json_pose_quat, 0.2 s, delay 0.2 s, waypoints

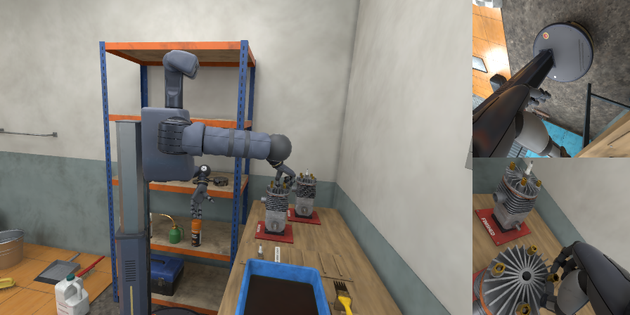R 581 57 257, 0 0 -100, 100 6 0, 8, tips 18 29 107, 18 61 108, 6 45 63, -10 43 56, -22 42 50. L 199 150 119, 26 -88 -40, 57 -20 80, 96, tips 15 12 123, 21 -106 124, 4 -106 125, -13 -107 122, -28 -104 102. Base. Camera 116 -969 602, 20 96 -18, 98 -19 5
{"right": {"position": [0.581, 0.057, 0.257], "rotation": [0.000, 0.687, 0.726, 0.001], "gripper": 0.008, "thumb": [0.018, 0.029, 0.107], "index": [0.018, 0.061, 0.108], "middle": [0.006, 0.045, 0.063], "ring": [-0.010, 0.043, 0.056], "little": [-0.022, 0.042, 0.050]}, "left": {"position": [0.199, 0.150, 0.119], "rotation": [0.543, 0.772, 0.326, -0.061], "gripper": 0.096, "thumb": [0.015, 0.012, 0.123], "index": [0.021, -0.106, 0.124], "middle": [0.004, -0.106, 0.125], "ring": [-0.013, -0.107, 0.122], "little": [-0.028, -0.104, 0.102]}, "base": [0.000, 0.000, 0.000]}

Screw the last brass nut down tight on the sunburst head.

{"right": {"position": [0.581, 0.057, 0.258], "rotation": [0.000, 0.517, 0.856, 0.001], "gripper": 0.010, "index": [0.017, 0.065, 0.108], "middle": [0.006, 0.043, 0.070], "ring": [-0.010, 0.042, 0.060], "little": [-0.022, 0.041, 0.053]}, "left": {"position": [0.199, 0.150, 0.120], "rotation": [0.543, 0.772, 0.324, -0.060]}, "base": [0.000, 0.000, 0.001]}
